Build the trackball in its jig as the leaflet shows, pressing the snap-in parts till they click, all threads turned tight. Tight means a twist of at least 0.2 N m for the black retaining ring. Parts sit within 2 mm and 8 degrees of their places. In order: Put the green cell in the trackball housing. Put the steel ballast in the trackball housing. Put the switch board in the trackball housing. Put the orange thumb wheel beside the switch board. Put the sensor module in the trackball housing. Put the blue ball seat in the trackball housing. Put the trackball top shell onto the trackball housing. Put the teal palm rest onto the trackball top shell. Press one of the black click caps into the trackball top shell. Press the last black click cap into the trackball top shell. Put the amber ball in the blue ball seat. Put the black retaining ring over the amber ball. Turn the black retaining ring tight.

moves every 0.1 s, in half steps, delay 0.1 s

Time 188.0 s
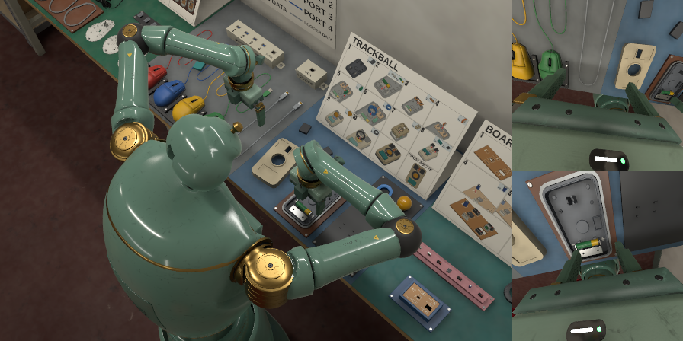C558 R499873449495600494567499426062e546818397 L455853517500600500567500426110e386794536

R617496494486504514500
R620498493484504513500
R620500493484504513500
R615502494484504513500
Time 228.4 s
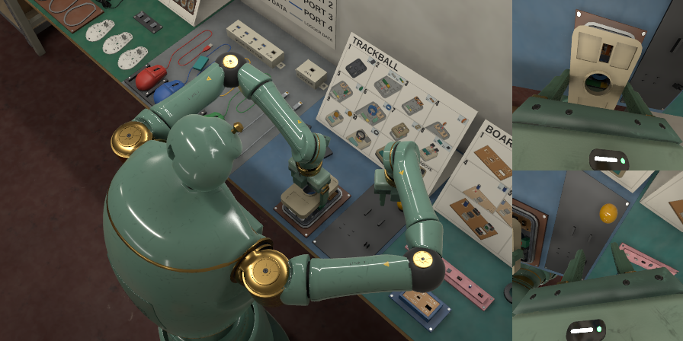C558 R551862442500600500599500487048e551801370 L497874460500600501569501428091e450800512

L500510500
hold
hold
hold
hold
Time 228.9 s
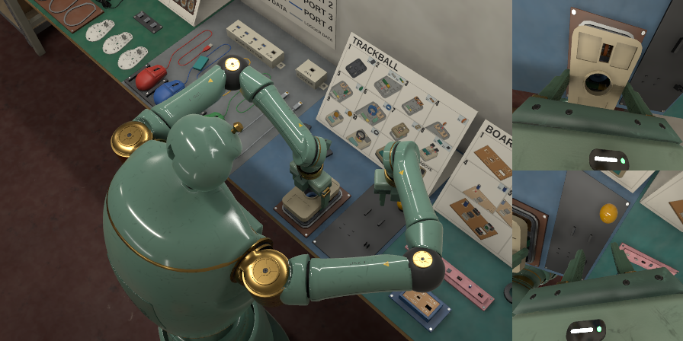C558 R551862442500600500599500487048e551801370 L498876460500600501569500428091e451803511

hold
L500500500500502500500
L502502501
L504504501
L502510501
L501518498
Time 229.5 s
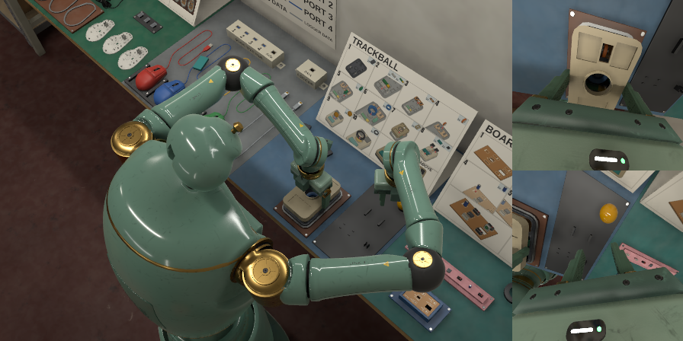C558 R551862442500600500599500487048e551801370 L499877460500600501568500427091e451803511

L501520498
L500518500
L498512499
L498508499
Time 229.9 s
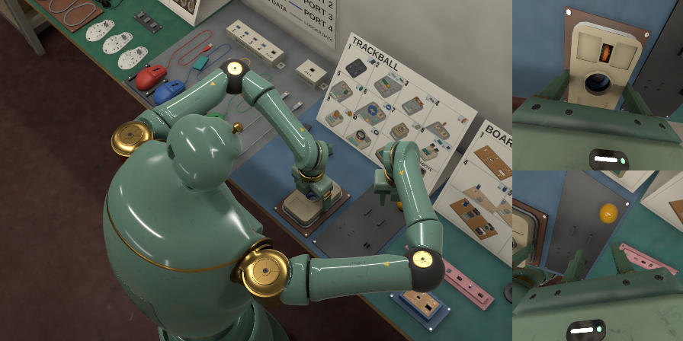C558 R551862442500600500599500487048e551801370 L499881460500600501568501427091e451806510

hold
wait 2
L500510500
L500516500
L500522500
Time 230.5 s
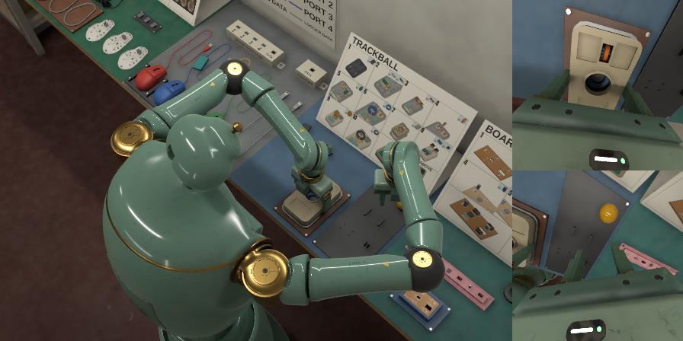C558 R551862442500600500599500487048e551801370 L499881460500600501568501427091e451806510

L498526499
L500526500
L500524500
L500514500
L500504500
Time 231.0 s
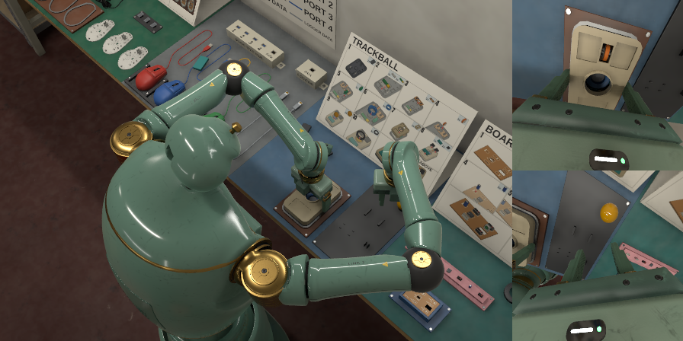C558 R551862442501600500599499487048e551801370 L499882460500600501568501427091e451807510

L500502500
L500500500
hold
hold
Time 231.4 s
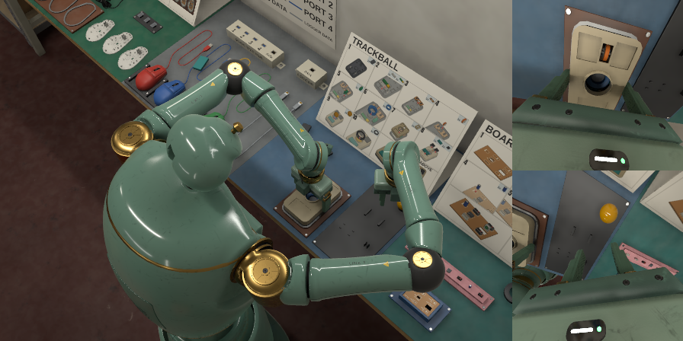C558 R551862442500600500599500487048e551801370 L499882460500600501568501427091e451806510

L500500500499500502511
hold
hold
L498500499
hold
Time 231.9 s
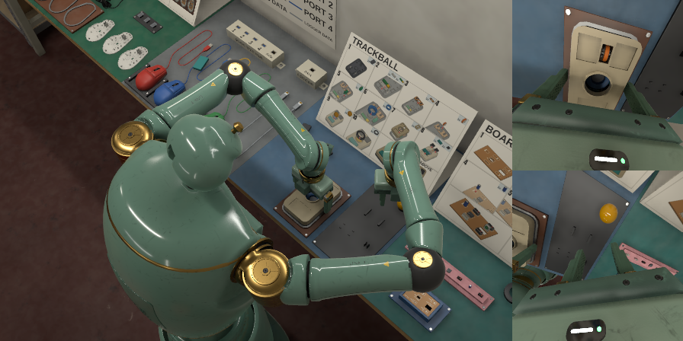C558 R551862442500600500599500487048e551801370 L499882460499600501568501427102e451807510

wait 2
L500494500
L498488499
L497474501
L495464507500502500500
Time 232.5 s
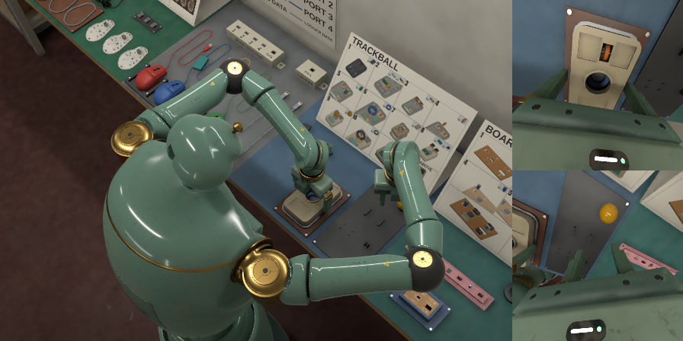C558 R551862442500600500599500487048e551801370 L498880460499600501569501427102e451806510

L485462522500508500500
L473468545500512500466
L457480571500518500500
L445492591500522500500e421508569
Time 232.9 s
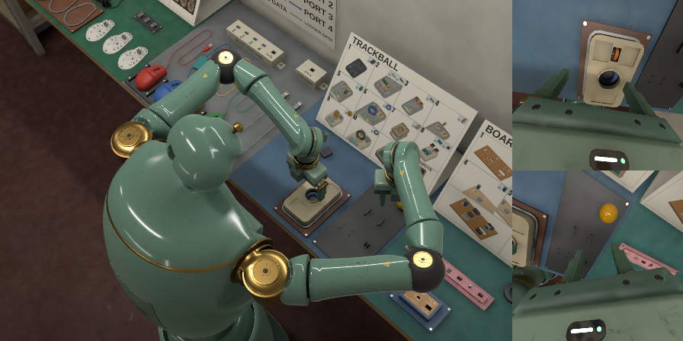C558 R551862442500600500599500487048e551801370 L494873467500600500564501423085e446801515

L440498599500524500500e409516569
L439500601500526500500e403514560
L439500601502526501500e403512549
L437500601501526503500e399514544
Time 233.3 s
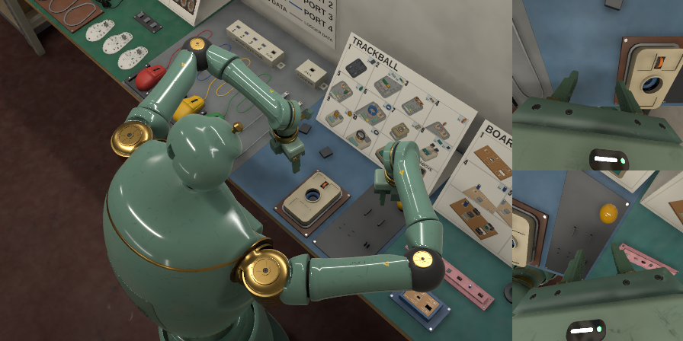C558 R551862442500600500599500487048e551801370 L481872489500600500548500412068e427803529

L439500603499526502500
L439500603500526500500
L437500601502524501500
L437500601502524501500
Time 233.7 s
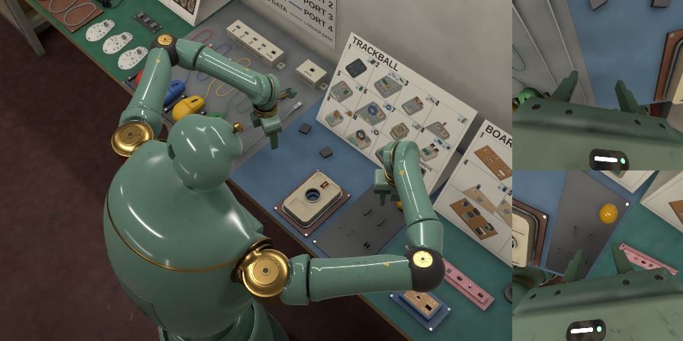C558 R551862442500600500599500487048e551801370 L468872510500600500530500405068e404806537

L441500602502526501500
L439500603502526501500
L439498603500524500500
L439498601500524500500
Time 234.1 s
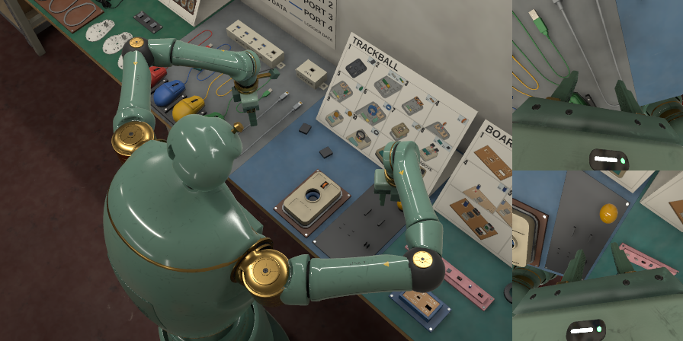C558 R551862442500600500599500487048e551801370 L454872532500600500512500401068e385808537

L439500603502526501500
L439500601502526501500
L439500601502526501500
L441498602502526501500
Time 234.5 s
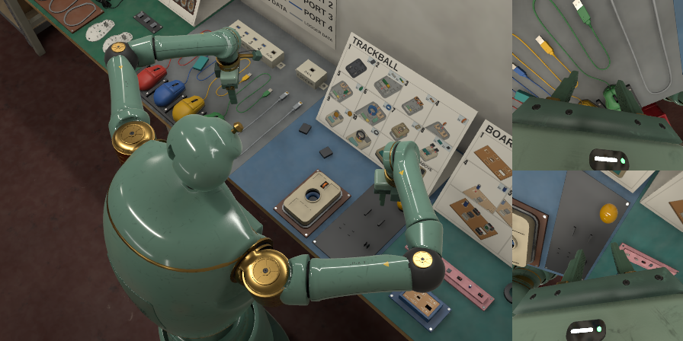C558 R551862442500600500599500487048e551801370 L440872554500600499492499400068e372810535

L441498602502524501500
L439498603502524501500
L439500601502526501500
L441500602502526501500e518498504
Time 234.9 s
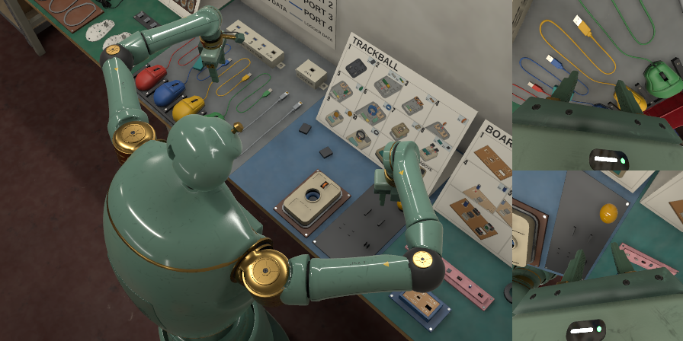C558 R551862442500600500599500487048e551801370 L427872576499600499474499403068e369811534

L445502597502524501500
L450506588504522500500
L462518563504516501500
L477526540502510501500
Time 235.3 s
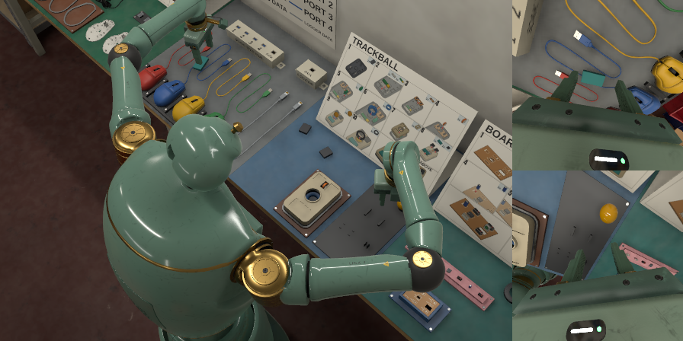C558 R551862442500600500599500487048e551801370 L414873595499600499458499409068e374811536

L491526520
L500520506
L503510499
L503502499
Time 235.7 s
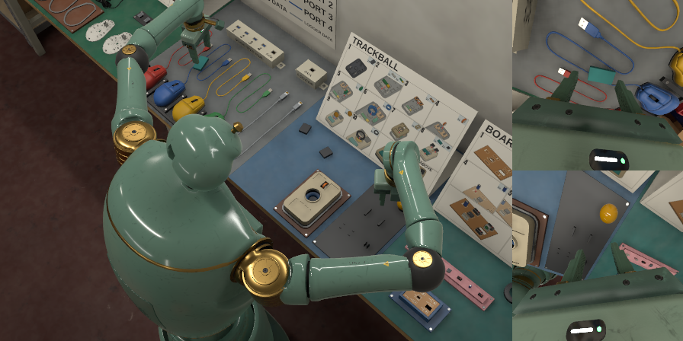C558 R551862442500600500599500487048e551801370 L412878599499600499455498411068e379814536

hold
hold
hold
L495510496
L489522494
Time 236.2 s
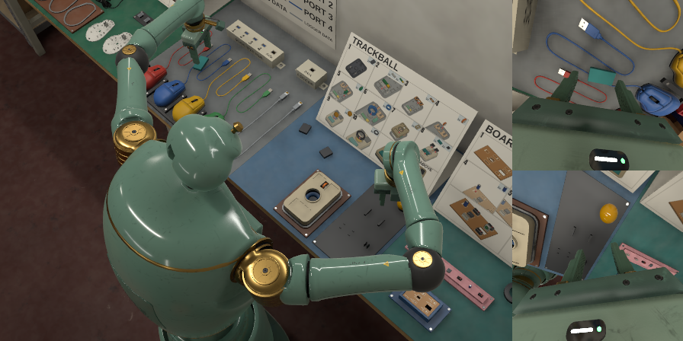C558 R551862442500600500599500487048e551801370 L413879599499600499455499411068e379814536

L486532493
L488532493503500499500
L493528495
L499518497
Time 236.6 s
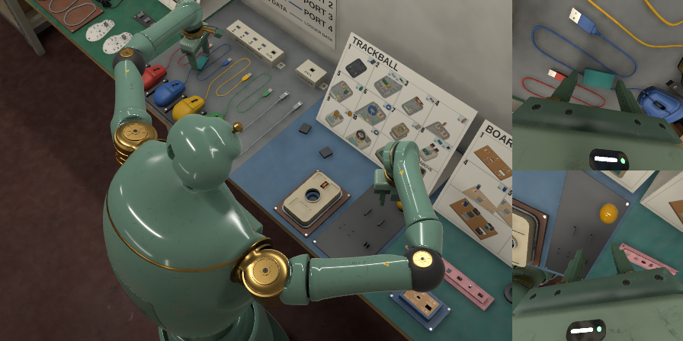C558 R551862442500600500599500487048e551801370 L410885597499600500455500411068e376816536

hold
L500502500
hold
hold
L498498499500500500460
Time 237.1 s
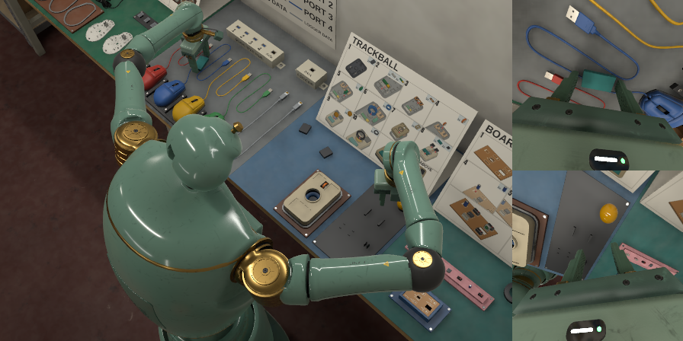C558 R551862442500600500599500487048e551801370 L410887597499600500455500411068e376817535

L498498499500500500460
L500498500500500500460
L500498500500500500490
L501498498500500500490
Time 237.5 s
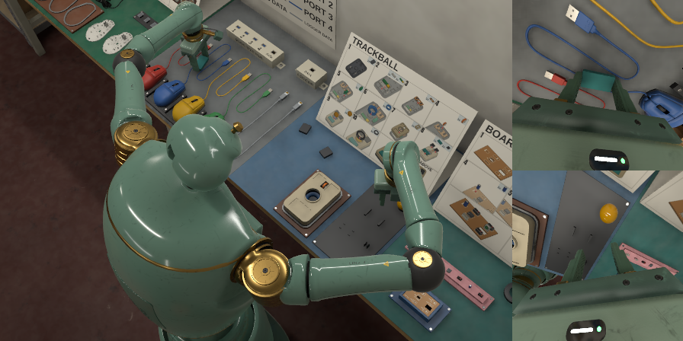C558 R551862442500600500599500487048e551801370 L410887597499600500455500411055e376817535

L499498497500500500490
hold
hold
L500500500
hold
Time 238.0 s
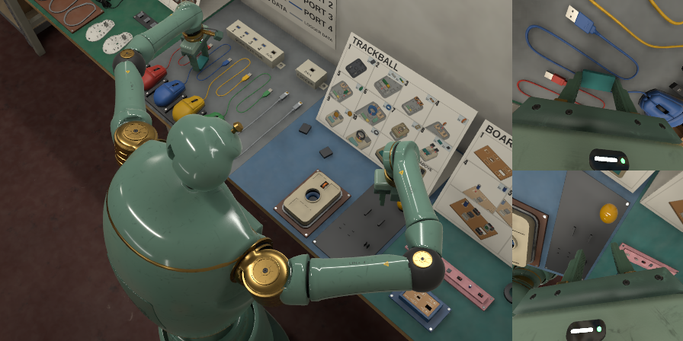C558 R551862442500600500599500487048e551801370 L410887597499600500455500411055e376817535

hold
hold
L498492499
L498484499
L500468500
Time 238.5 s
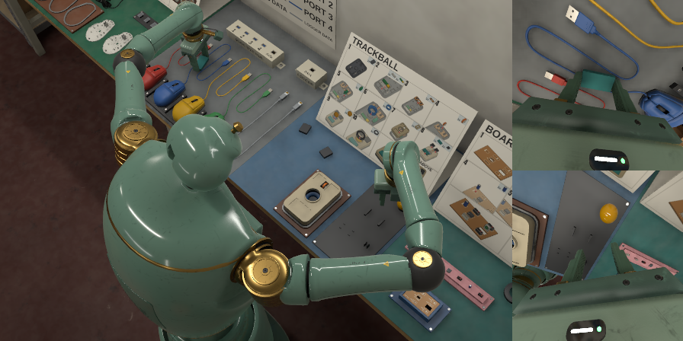C558 R551862442500600500599500487048e551801370 L410887597499600500455500411055e376817535

L501452496
L504446489500498500500
L511448476500494500500
L524462453498488499500
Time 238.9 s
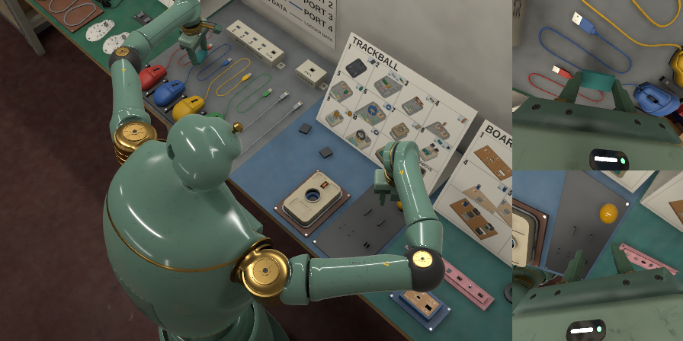C558 R551862442500600500599500487048e551801370 L410878596499600501455500410055e373814535

L535478428498484499500
L543490412498480499500e466486489
L548498405498478499500e477488494
L552500400498476499500
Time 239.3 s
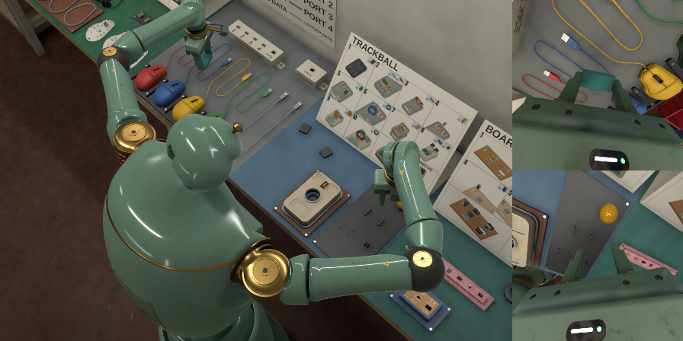C558 R551862442500600500599500487048e551801370 L418873583499600501466501406055e366811533

L550502399496476500500
L550500399496478499500
L550500399498478499500
L552502400498476499500
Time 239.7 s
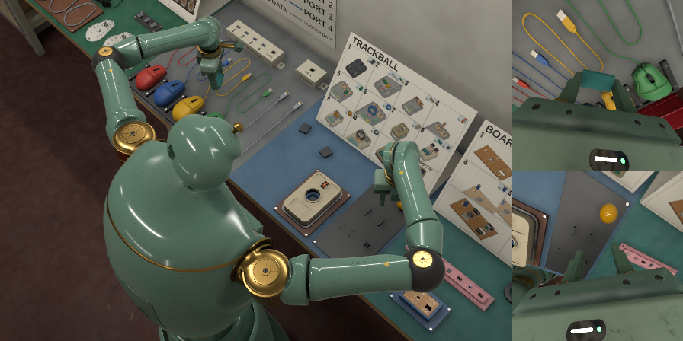C558 R551862442500600500599500487048e551801370 L429873562500600501483501401055e364810533

L551502402498476499500
L552500400498476499500
L552500400498478499500
L550500399497478501500e559494513
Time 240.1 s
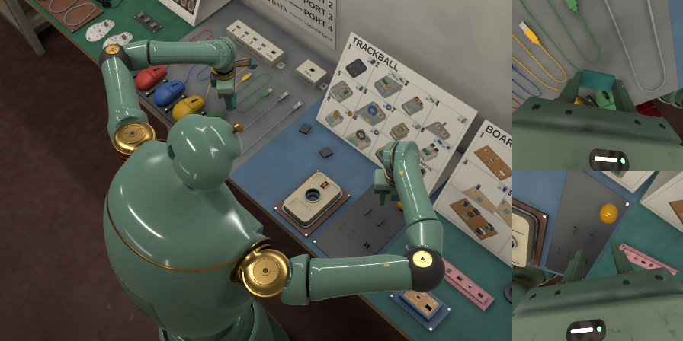C558 R551862442500600500599500487048e551801370 L441873541500600501501501400055e369810534

L550500399497476501500e564492513
L550500399498476499500e573492510
L550502399498478499500
L551500402498478499500
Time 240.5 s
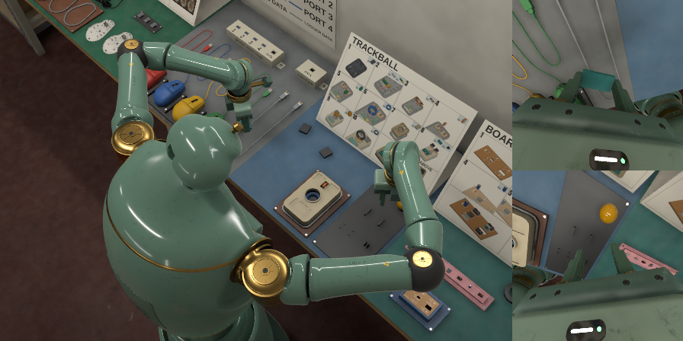C558 R551862442500600500599500487048e551801370 L452873520500600501518501402055e383809537

L551500402498476499500
L549498403500476500500
L549498403500478500500
L549500401498478499500
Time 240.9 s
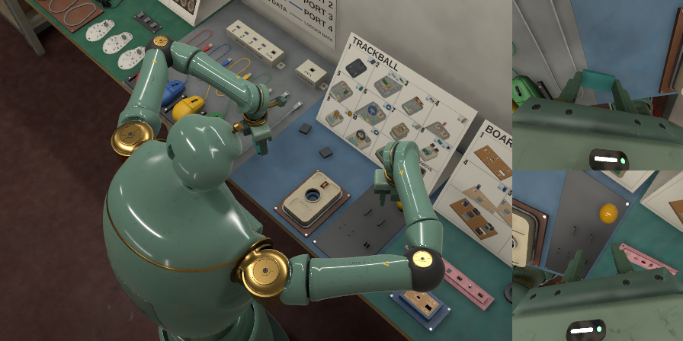C558 R551862442500600500599500487048e551801370 L463873499499600501535501406055e404807537

L549500401498476499500
L551498402499476497500
L550498404501478498500
L551500402500478500500e595494439
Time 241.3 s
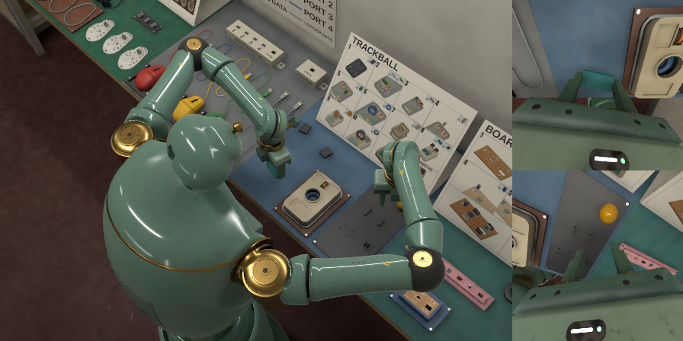C558 R551862442500600500599500487048e551801370 L475873478499600501551501414055e427804529

L550500404498476499500e586498436
L545504412499478497500e572500437
L537506428499482497500
L524508451498490499500
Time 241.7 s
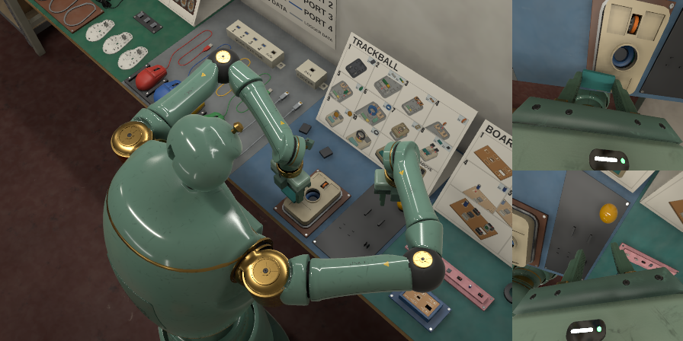C558 R551862442500600500599500487048e551801370 L486874458499600502564502424055e446802515

L513508477498496499500
L505504491
L501500498501498498500
hold
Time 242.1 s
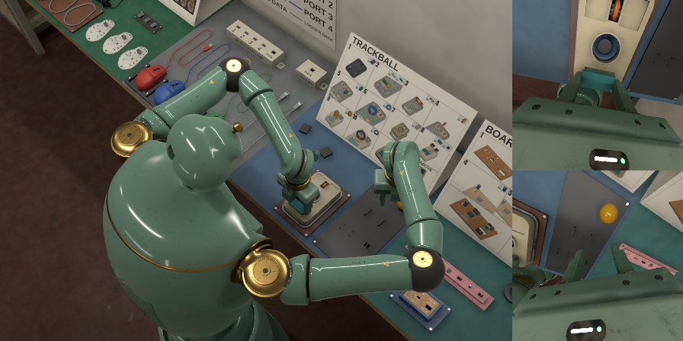C558 R551862442500600500599500487048e551801370 L489875452500600501568501427055e452803510

L500500500500500500500
hold
hold
hold
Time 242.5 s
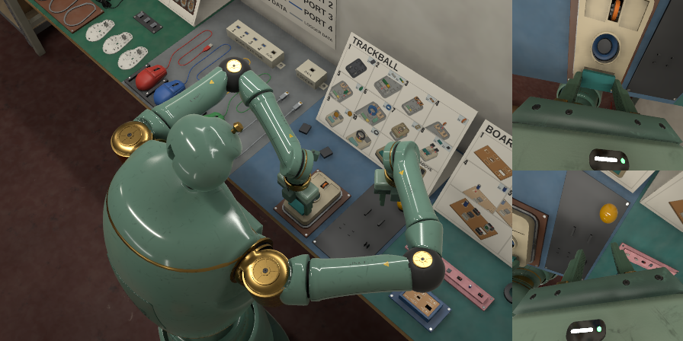C558 R551862442500600500599500487048e551801370 L490876452500600501568501427055e452803510

L500500500
L500502500
L500506500
L500510500
L500510500
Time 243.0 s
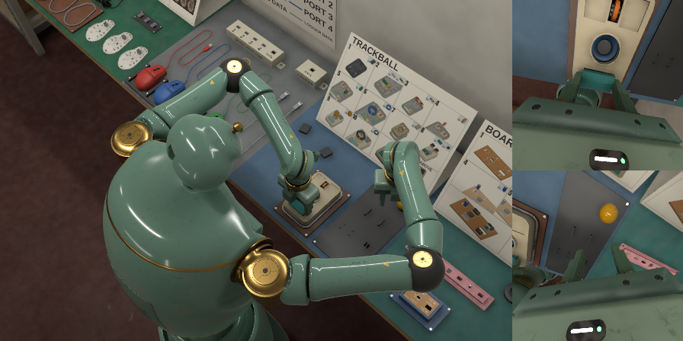C558 R551862442500600500599500487048e551801370 L490877452500600501568501427055e452804510

L500508500
L500504500
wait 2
L500508500
L500514500
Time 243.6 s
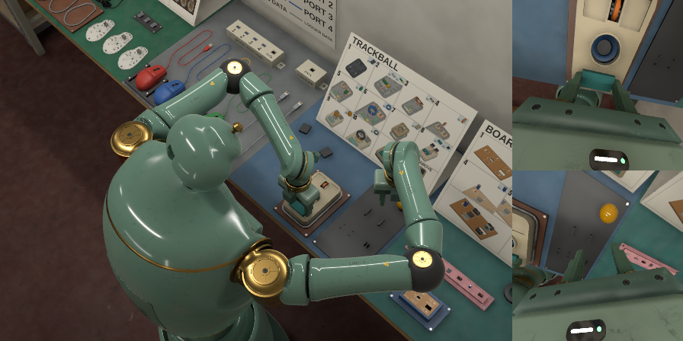C558 R551862442500600500599500487048e551801370 L490878452500600501568501427055e452805510

L500518500
L500524500
hold
hold
L500512500
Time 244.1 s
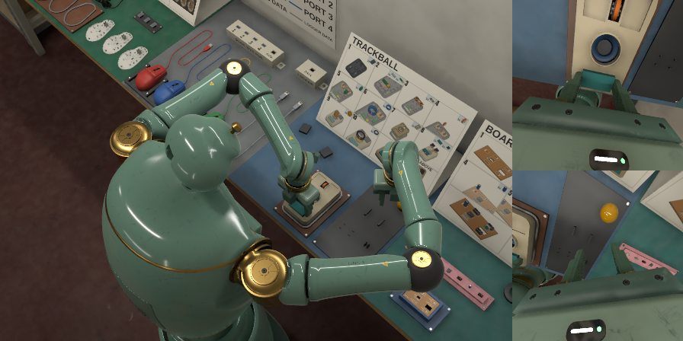C558 R551862442501600500599499487048e551801370 L490878452500600501568501427055e452805509

L500502500
L500500500
hold
hold
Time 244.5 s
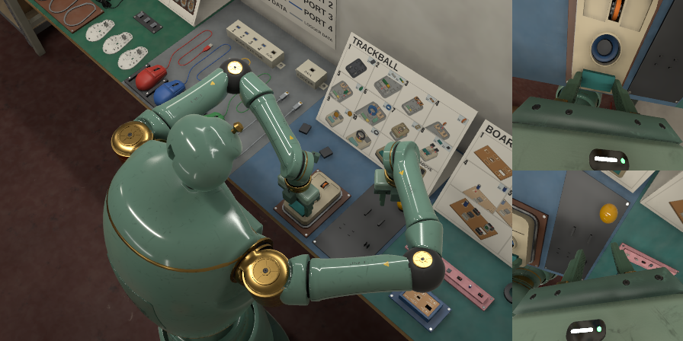C558 R551862442500600500599500487048e551801370 L490878452500600501569501427055e452805510

hold
hold
L500500500500500500510
L500500500500500500509
hold
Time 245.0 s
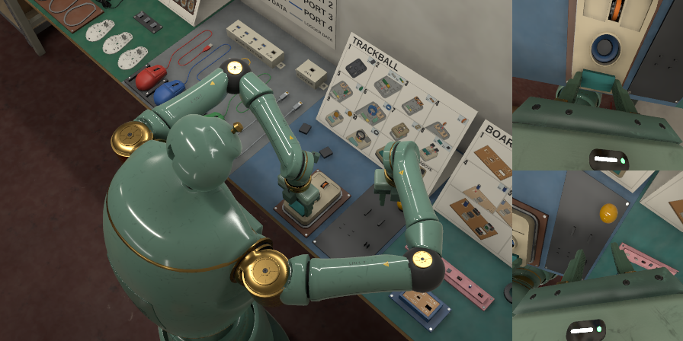C558 R551862442500600500599500487048e551801370 L490878452500600501569501427060e452805510

hold
hold
hold
L500494500
L500488500500502500500
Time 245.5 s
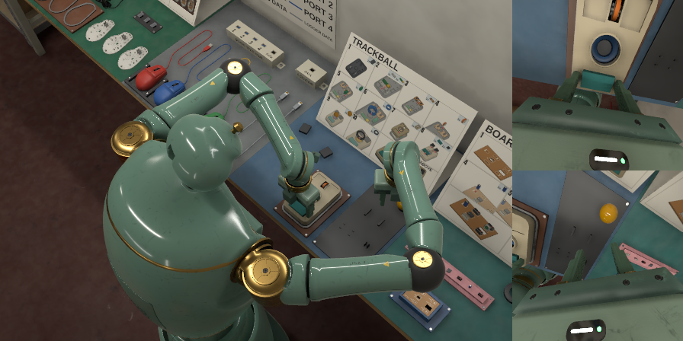C558 R551862442500600500599500487048e551801370 L490878452500600501569501427064e452805510

L500476504500506500500
L504468512500514500478
L514472531500532500500
L523484549500552500500e478522526
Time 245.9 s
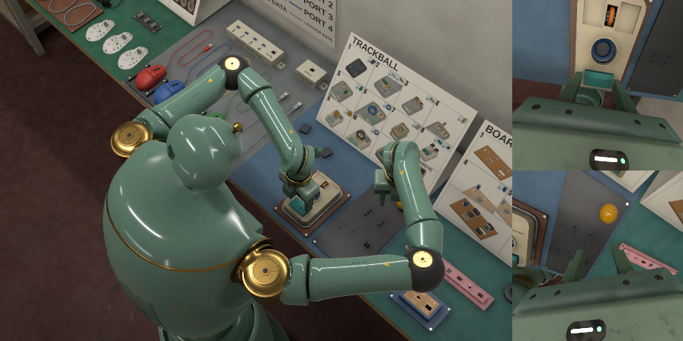C558 R551862442500600500599500487048e551801370 L491873454500600501562501422043e451802511

L528494562498566499500
L532498569498574499500
L533500572501576498500
L533500572501578498500
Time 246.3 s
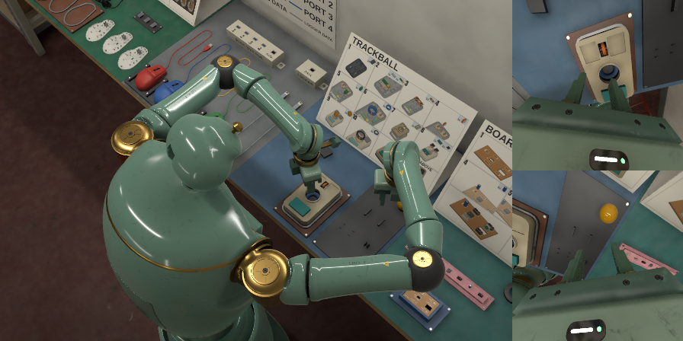C558 R551862442500600500599500487048e551801370 L497871468500600500516500401042e445808516

L533502572501578498500
L532502574501578498500
L533502572501578498500
L533500572501578498500e496534500
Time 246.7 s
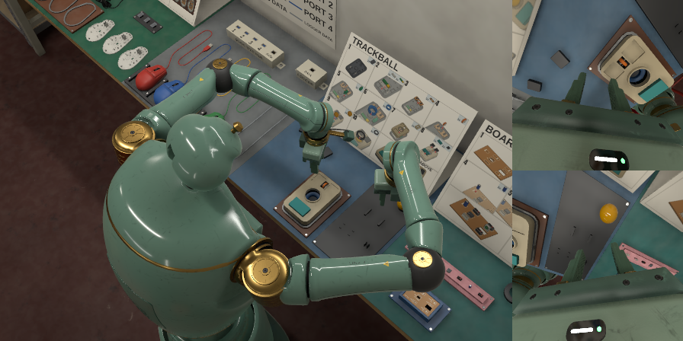C558 R551862442500600500599500487048e551801370 L504872484500600499459499409042e441815520

L532502569501576498500
L528508564503568499500
L523518549503552499500
L515526529501534498500
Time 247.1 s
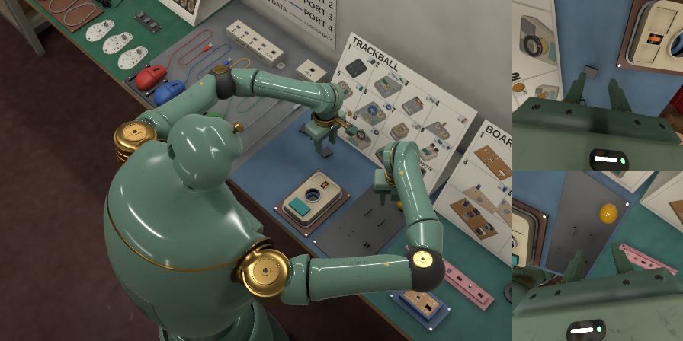C558 R551862442500600500599500487048e551801370 L510873499499600499419498442042e441821519

L508526514501518498500
L501520503
L501510498
hold
